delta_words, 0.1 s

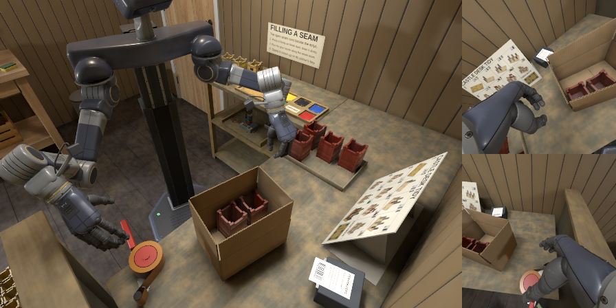R -312 559 377, 36 86 37, 52 14 -84, 96, tips 15 -12 123, 21 106 124, 4 107 125, -13 107 122, -29 105 102. L 127 592 657, -18 98 8, -62 -18 76, 16, tips 15 -31 124, 24 -63 126, 6 -62 126, -10 -40 66, -22 -39 59. Base. Camera 862, -2 67 74, 100 3 0

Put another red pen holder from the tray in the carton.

R right 0 tipaway 0t500500500i500500500m500501500r500500500l500500500 L right 32 down 7 away 47 ccw 1 tipright 1t500500501m500500500r500500500l500500500 B500500500
